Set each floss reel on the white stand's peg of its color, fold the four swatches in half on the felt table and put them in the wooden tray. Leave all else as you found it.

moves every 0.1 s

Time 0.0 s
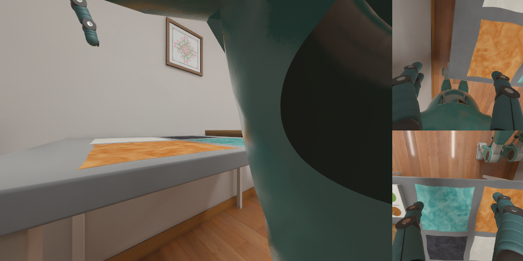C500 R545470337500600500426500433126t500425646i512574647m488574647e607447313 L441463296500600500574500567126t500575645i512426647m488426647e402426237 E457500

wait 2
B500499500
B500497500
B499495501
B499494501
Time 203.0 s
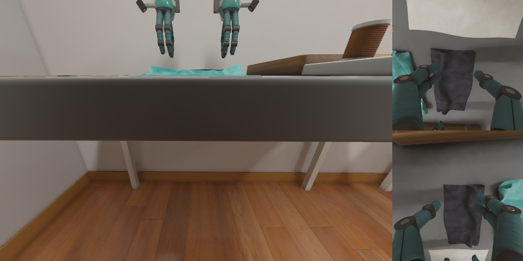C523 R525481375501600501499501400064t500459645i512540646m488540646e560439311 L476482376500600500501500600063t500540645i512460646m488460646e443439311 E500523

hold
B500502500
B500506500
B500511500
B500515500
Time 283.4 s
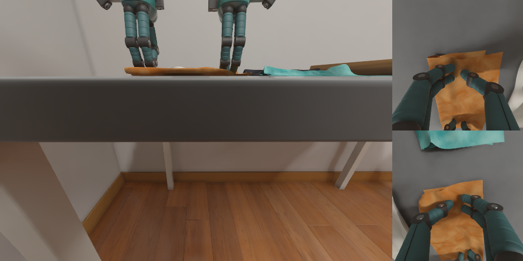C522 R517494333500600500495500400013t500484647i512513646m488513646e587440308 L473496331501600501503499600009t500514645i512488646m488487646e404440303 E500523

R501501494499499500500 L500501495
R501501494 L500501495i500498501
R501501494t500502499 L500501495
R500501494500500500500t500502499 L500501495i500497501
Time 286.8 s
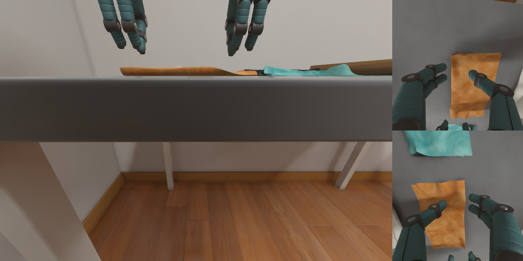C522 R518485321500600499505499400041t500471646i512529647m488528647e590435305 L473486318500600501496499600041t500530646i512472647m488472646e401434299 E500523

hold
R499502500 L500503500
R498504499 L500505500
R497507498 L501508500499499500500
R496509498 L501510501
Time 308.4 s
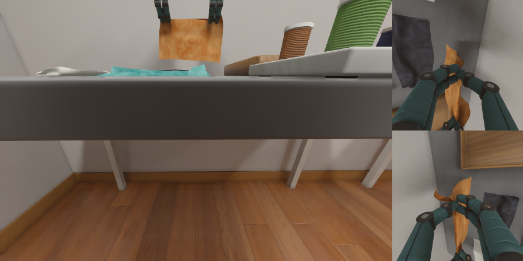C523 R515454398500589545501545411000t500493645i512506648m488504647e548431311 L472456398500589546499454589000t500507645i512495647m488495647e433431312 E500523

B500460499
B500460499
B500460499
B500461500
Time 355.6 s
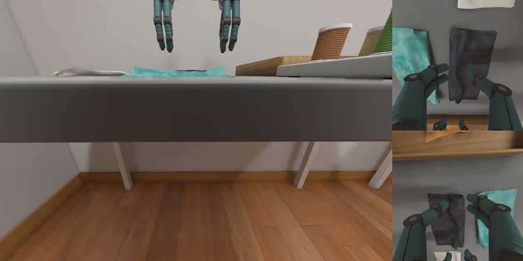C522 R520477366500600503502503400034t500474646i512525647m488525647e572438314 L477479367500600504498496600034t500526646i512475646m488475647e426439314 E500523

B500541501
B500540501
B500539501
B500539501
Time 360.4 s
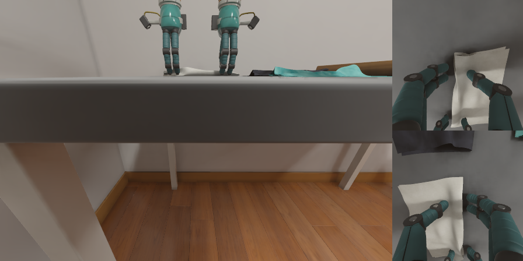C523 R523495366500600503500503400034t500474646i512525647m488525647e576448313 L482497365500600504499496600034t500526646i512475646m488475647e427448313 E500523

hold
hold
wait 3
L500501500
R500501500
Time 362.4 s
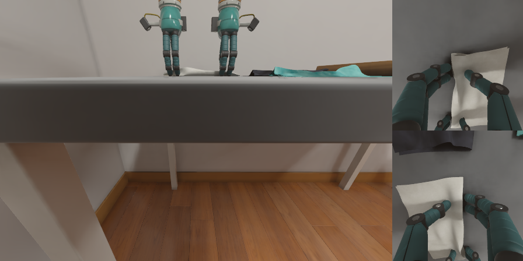C523 R523496366500600503500503400024t500479646i512520647m488521647e576448313 L482497365500600504499496600024t500521646i512480646m488480647e427449313 E500523

Rt500505500i500495500m500495500 Lt500495500i500505500m500505500
Rt500505500i500495500m500495500 Lt500495500i500505500m500505500
Rt500505500i500495500m500495500 Lt500495500i500505500m500505500
Rt500505500i500495500m500495500 L500501501t500495500i500505500m500505500
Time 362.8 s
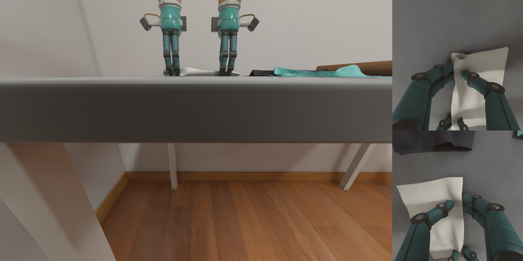C523 R523496366500600503500503400014t500485646i512515647m488516647e576448313 L482497365500600504499496600013t500515646i512485647m488485647e427449313 E500523

R500501500t500505500i500495500m500495500 Lt500495500i500505500m500505500
Rt500505500i500495500m500495500 L500501500t500495500i500505500m500505500
Rt500505500i500495500m500495500 L500501500t500495500i500505500m500506500
Rt500505500i500495500m500495500 L500502500t500495500i500505500m500506500
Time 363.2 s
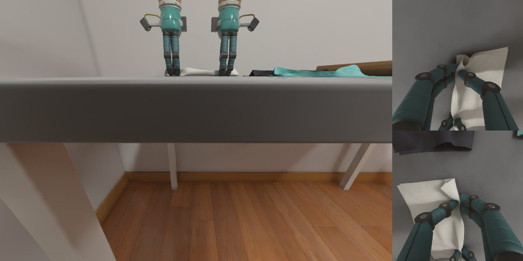C523 R523496366500600504500504400002t500490646i512509647m488510647e576448313 L482498365500600504499496600002t500509646i512490647m488491647e427449313 E500523

Rt500506500i500495500m500495500 Lt500494500i500506500m500506500
Rt500502500i500494500m500495500 Lt500494499i500506499m500507499
Rt500501499i500493500m500494500 L500502501t500498499i500507499m500503499
Ri500492499m500493499 L500502501t500496498i500504498m500505498
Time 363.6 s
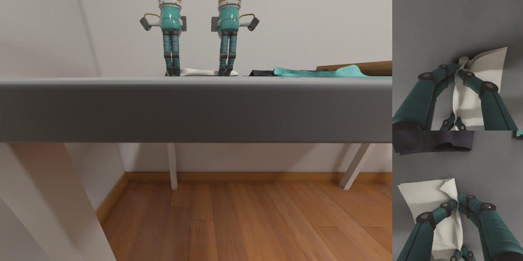C523 R523495366500600504500504400000t500489647i512506648m488506648e576448313 L482497365500600504499496600000t500509647i512493648m488492648e427449313 E500523

Rt500508497i500495498m500495498 L500501501t500488494i500509495m500511495
R500501501t500517493i500489494m500490495 Lt500480490i500515492m500516492
Rt500524488i500484491m500485492 Lt500477487i500518491m500520490
Rt500525486i500483490m500483490
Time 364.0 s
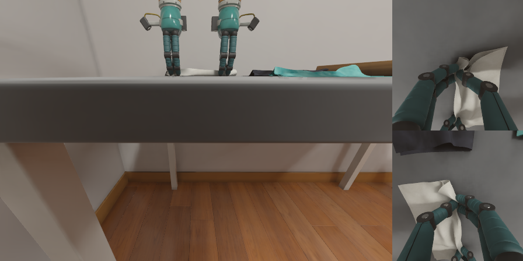C523 R523495366500600504500504400000t500492646i512504647m488505647e576448313 L482497365500600504499496600000t500506645i512494647m488493647e427449313 E500523

Ri500483491m500483491
Rt500523487
hold
hold
hold
hold
L500500500
hold
hold
L499501500
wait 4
R500499501 L500499501
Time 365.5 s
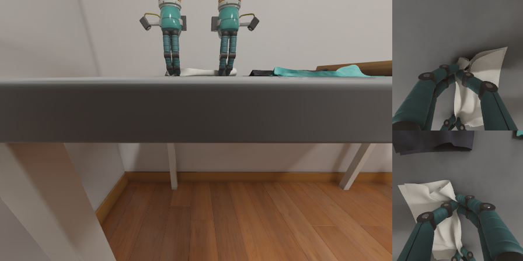C523 R523495366500600504500504400000t500493646i512504647m488505647e576448313 L482497365500600504499496600000t500506645i512495646m488493647e427449313 E500523

R500496502501500500500 L500496502501501500500
R500493503502500500500 L500493503502501500500
R501490503503500500500 L500490504503500500500
R501487505504500500500 L500488506503500500500
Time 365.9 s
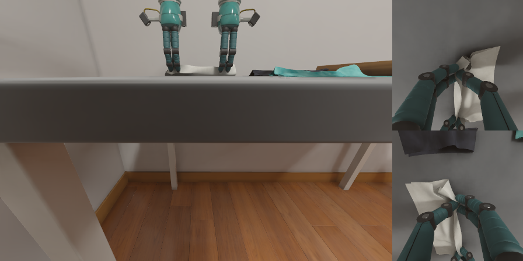C523 R523493367500600506501506400000t500493646i512504647m488504647e576447313 L482494366500600506500494600000t500505645i512495646m488494647e427447313 E500523

R500485506504500500500 L500486507504500500500
R500483507504500500500 L500483508505500500500
R500482509505500500500 L500481509505500500500
R500481510506500500500 L500481510505500500500
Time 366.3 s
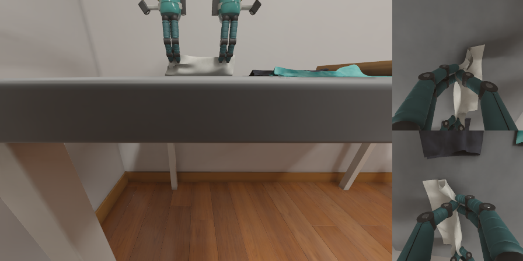C523 R523485370500599513501513401000t500493646i512504647m488504647e575443312 L482487370500599513500487599000t500505645i512495646m488494647e429444313 E500523

R500482510506500500500 L500482511505500500500
R500483512505500500500 L500483512505500500500
R500483513505500500500 L500483513506500500500
R500484513506500500500 L500484513506500500500
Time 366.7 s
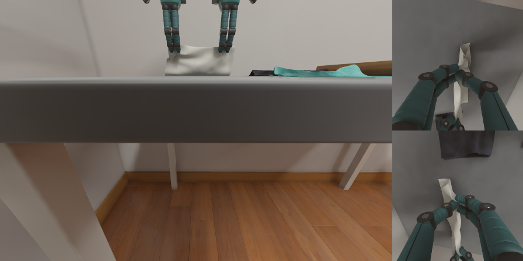C523 R523477376500598521501521402000t500493646i512504647m488504647e573440312 L482479376500598522500478598000t500505645i512495646m488494647e431440312 E500523

R500484513506500500500 L500484513505500500500
R500484514505500500500 L500484514505500500500
R500484514505500500500 L500484514506500500500
R500484513506500500500 L500484513506500500500
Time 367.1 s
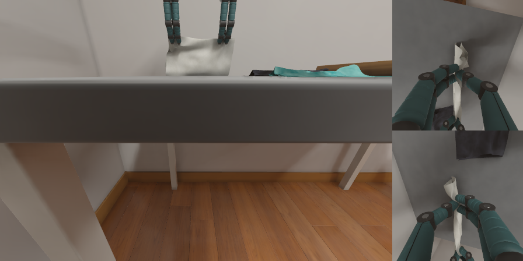C523 R523470382500596529501529404000t500493646i512504647m488504647e570437311 L482471382500596529500471596000t500505645i512495646m488494647e434437311 E500523

R500483511506500500500 L501483512506500500500
R500482511506500500500 L501482511505500500500
R500481510506500500500 L500481509505500500500
R500482508505500499500 L500481508506500500500
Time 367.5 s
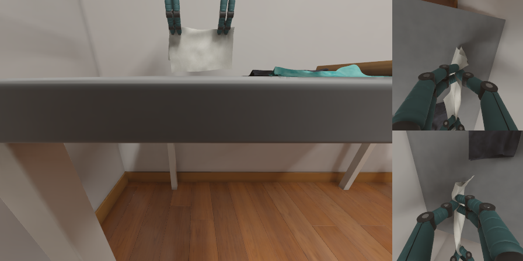C523 R523463386500593536500536407000t500493646i512504647m488504647e567434311 L482465386500593535500465593000t500505645i512495646m488494647e438434311 E500523

R500482507505500499500 L500481507506500500500
R499483505505500500500 L500483506505500500500
R500485504504500500500 L500486505504500500500
R500488504504501500500 L500488504503500500500
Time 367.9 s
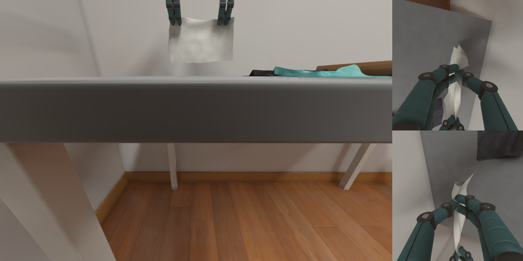C523 R523455389500590543501543410000t500493646i512504647m488504647e565431310 L482456389500590543500457590000t500505645i512495646m488494647e439431309 E500523

R500490503 L500490503502500500500
R500493502502500500500 L500493502502500500500
R500496501 L500495501
R500498501
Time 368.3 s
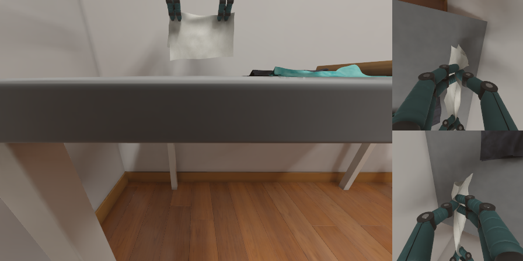C523 R523452390500589545500545411000t500493646i512504647m488504647e565430309 L482453390500589545500455589000t500505645i512495646m488494647e440429309 E500523

hold
hold
hold
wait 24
B500499500
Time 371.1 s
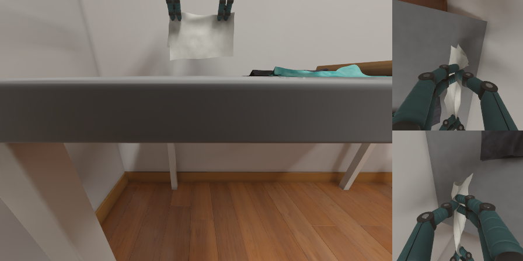C523 R523452390500589545500545411000t500493646i512504647m488504647e564429309 L482453390500589545500455589000t500505645i512495646m488494647e440429309 E500523

B500498500
B500496500
B500494500
B500491500
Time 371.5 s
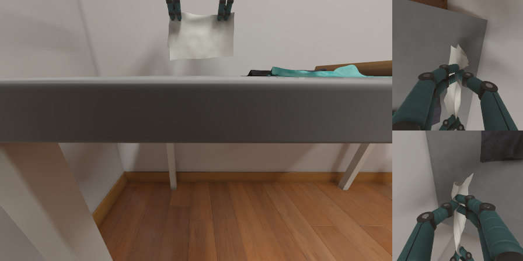C523 R523452390500589545500545411000t500493646i512504647m488504647e564429309 L483453390500589545500455589000t500505645i512495646m488494647e441429309 E500523

B500489500
B500487500
B500485500
B500483500
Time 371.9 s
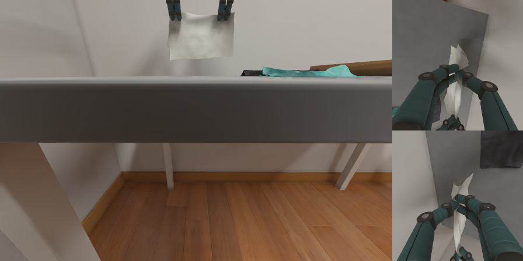C523 R522455388500589545501545411000t500493646i512504647m488504647e563432307 L481456388500589545500455589000t500505645i512495646m488494647e439432307 E500523

B500482499
B500480499
B500478500
B500476500
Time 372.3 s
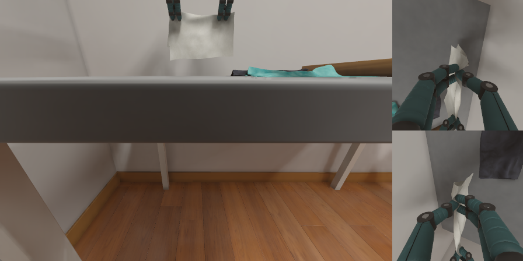C523 R525453389501589545499545411000t500493646i512504647m488504647e564430307 L484454390501589545502455589000t500505645i512495646m488494647e440430309 E500523

B500474500
B500473500
B500471500
B499469499
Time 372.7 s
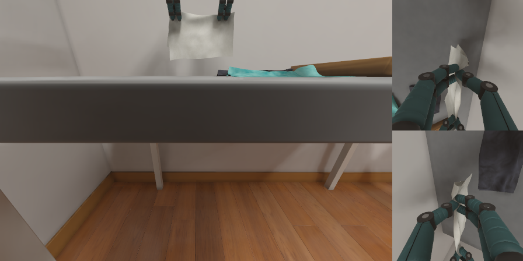C523 R527453390501589545500545411000t500493646i512504647m488504647e567430309 L487454390500589545500455589000t500505645i512495646m488494647e443430309 E500523

B499468499
B500467500
B500466500
B500465500
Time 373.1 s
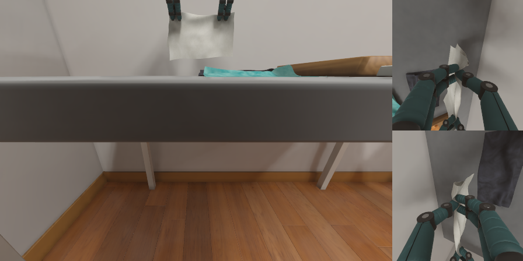C523 R524456387501589545500545411000t500493646i512504647m488504647e566434306 L484458388500589545500455589000t500505645i512495646m488494647e442434307 E500523

B500464499
B500463499
B500462500
B500461500
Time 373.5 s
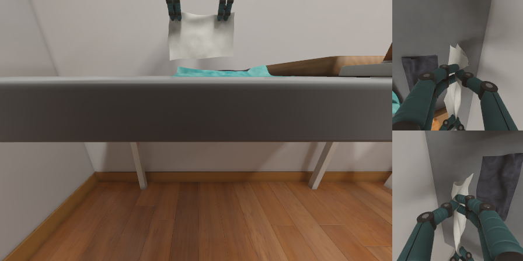C523 R528452388501589545499545411000t500493646i512504647m488504647e566429307 L487453389501589545501455589000t500505645i512495646m488494647e442429308 E500523

B500460500
B500460499
B500460499
B500460500
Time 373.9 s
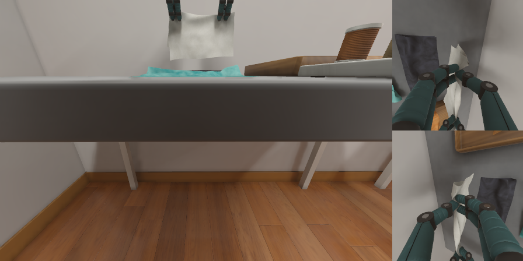C523 R525452388500589545500545411000t500493646i512504647m488504647e564430307 L484454388500589545500455589000t500505645i512495646m488494647e440429307 E500523

B499460500
B499459500
B500459499
B500460499
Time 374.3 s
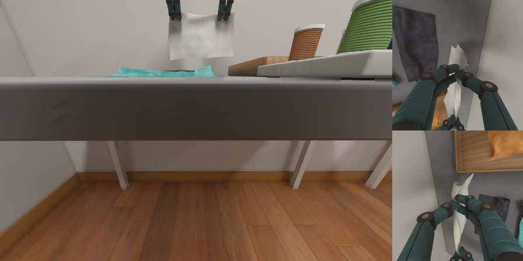C523 R528452390501589545500545411000t500493646i512504647m488504647e566429310 L487453391500589545501455589000t500505645i512495646m488494647e442429310 E500523

B500461499
B500461500
B500461500
B500461500
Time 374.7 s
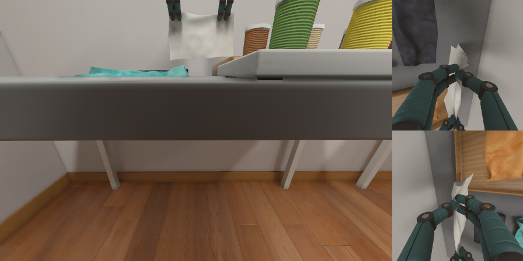C523 R525449393501589545500545411000t500493646i512504647m488504647e566426312 L485450394500589545501455589000t500505645i512495646m488494647e443426313 E500523

B500462499
B500463499
B500464500
B500465500
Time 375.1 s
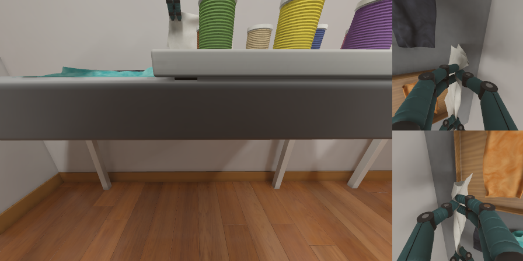C522 R523453392501589545500545411000t500493646i512504647m488504647e562430311 L483454393500589545501455589000t500505645i512495646m488494647e439430312 E500523

B500466500
B499468499
B499469500
B500471500
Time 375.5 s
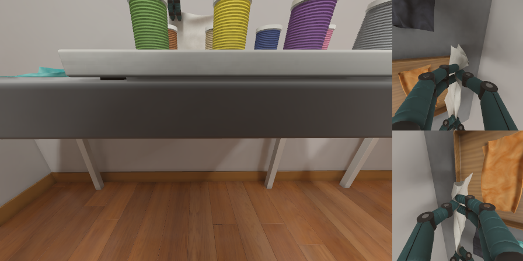C523 R525453389501589545499545411000t500493646i512504647m488504647e564431308 L485455390501589545501455589000t500505645i512495646m488494647e441431309 E500523

B500472500
B500473499
B500475500
B500477500
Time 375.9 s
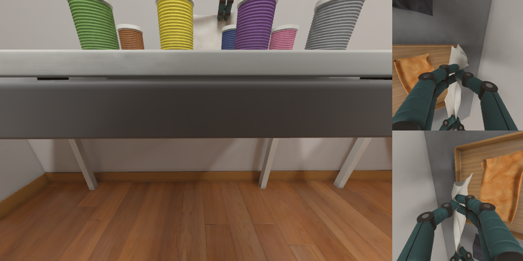C523 R523456394500589545501545411000t500493646i512504647m488504647e563433313 L482457394500589545500455589000t500505645i512495646m488494647e439433312 E500523

B500478500
B500480499
B500482499
B500484500
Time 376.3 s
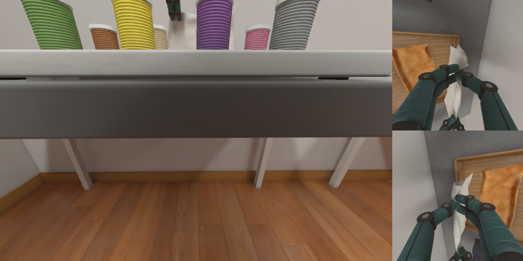C523 R526453385501589545499545411000t500493646i512504647m488504647e565430304 L485455386501589545501455589000t500505645i512495646m488494647e442430305 E500523

B500486500
B500489500
B500491500
B500492500
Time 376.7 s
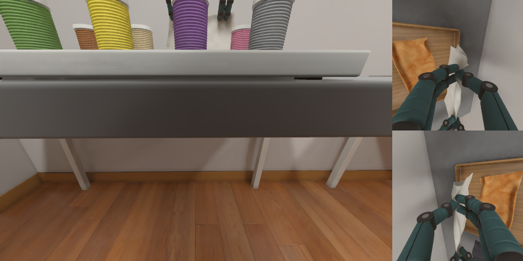C523 R524453389500589545500545411000t500493646i512504647m488504647e565430308 L483454389500589545500455589000t500505645i512495647m488494647e441430308 E500523

B500494500
B500497500
hold
hold
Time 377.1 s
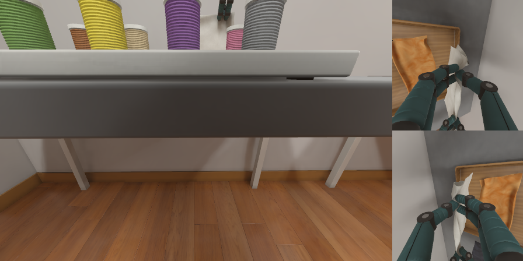C523 R523453389500589545500545411000t500493646i512504647m488504647e565430308 L483454389500589545500455589000t500505645i512495647m488494647e441430308 E500523

hold
hold
hold
hold
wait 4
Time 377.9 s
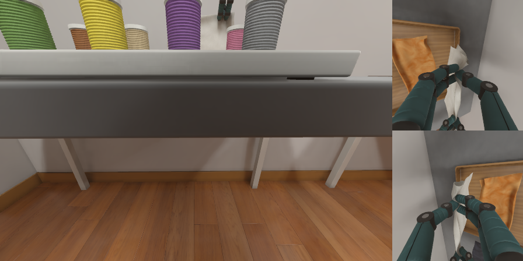C523 R523453389500589545500545411000t500493646i512504647m488504647e565430308 L483454389500589545500455589000t500505645i512494647m488494647e441430308 E500523

hold
hold
hold
hold
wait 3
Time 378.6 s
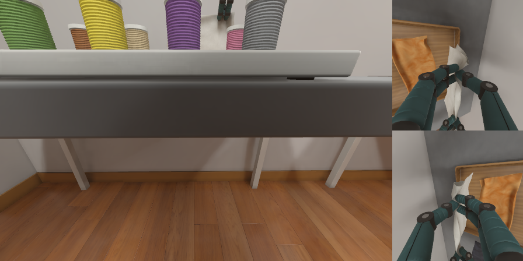C523 R523453389500589545500545411000t500493646i512504647m488504647e565430308 L483454389500589545500455589000t500505645i512494647m488494647e441430308 E500523

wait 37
R500501499499500500500 L499501499499500500500
R499503498498500500500 L499502498498500500500
R498505497498500500500 L498504496498500500500
R497506496497500500500 L498505495497500500500
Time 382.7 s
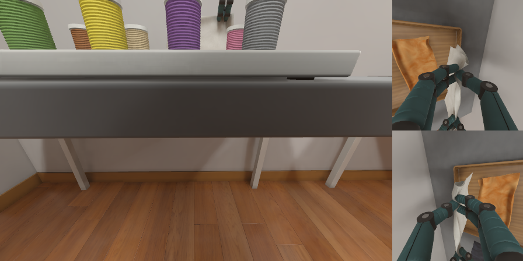C523 R523453388500590543501543410000t500493646i512504647m488504647e565430308 L482455389500590543500457590000t500505645i512494647m488494647e441430308 E500523

R497508495495500500500 L497506494495500500500
R497509494495500500500 L497508493495500500500
R497510494494500500500 L496509492494499500500
R496510493494499500500 L496509492494499500500
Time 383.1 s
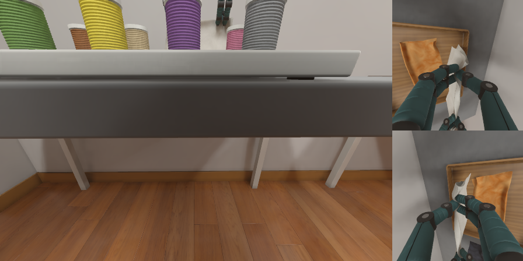C523 R521458386500593536501536407000t500493646i512504647m488504647e563431309 L481458385500593536499464593000t500505645i512494647m488494647e439431308 E500523

R496511493494499500500 L497509492494500500500
R497511493494500500500 L496509492494500500500
R496510493494500500500 L496508491494500500500
R497510493494500500500 L496508491494500500500
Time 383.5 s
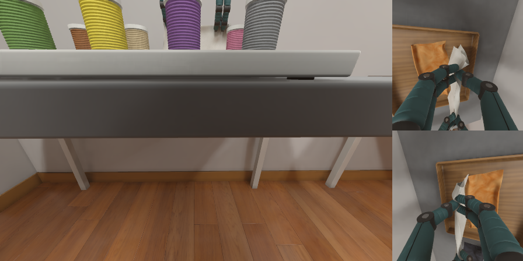C523 R520462382500596528501528404000t500493646i512504647m488504647e561433310 L479462381500596528499472596000t500505645i512495647m488494647e438433309 E500523

R497510492494500500500 L497508491494500500500
R498510491494500500500 L497509491494499500500
R498509491494500500500 L498508491494499500500
R499508491494500500500 L499508491494500500500
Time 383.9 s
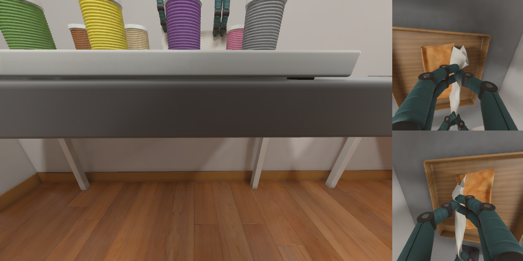C523 R519467378500598519502519402000t500493646i512504647m488504647e560435311 L478466377500598519498481598000t500505645i512495647m488494647e437434309 E500523

R500508490495500500500 L499508490495500500500
R500508489497500500500 L499507489
R500508489 L500507490498500500500
R501508490 L500507490
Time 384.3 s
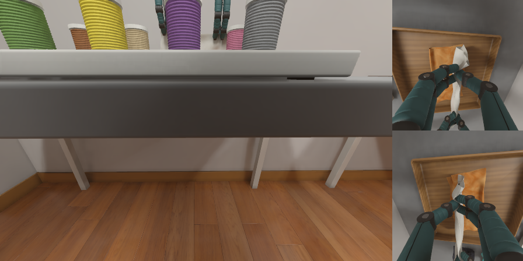C523 R518470374500599514502514401000t500493646i512504647m488504647e564437311 L478469372500599514498486599000t500505645i512495647m488494647e434436310 E500523

R501506491 L500506492
R500505492 L500504493
R500504494 L500503494
R500503497 L500503496
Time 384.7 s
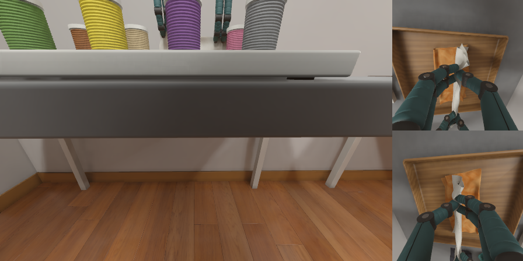C523 R519472370500599515502515401000t500493646i512504647m488504647e568438311 L478471369500599514498486599000t500505645i512495647m488494647e430437309 E500523

R500501499
hold
hold
hold
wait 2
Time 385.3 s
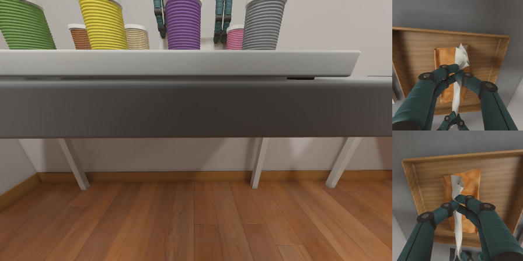C523 R519473370500599514502514401000t500493646i512504647m488504647e568438311 L478472369500599514498486599000t500505645i512495647m488494647e429437309 E500523

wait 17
R501501499 L500501501
R501503498 L500502503
R502504497 L501504505
R503505496 L501505506
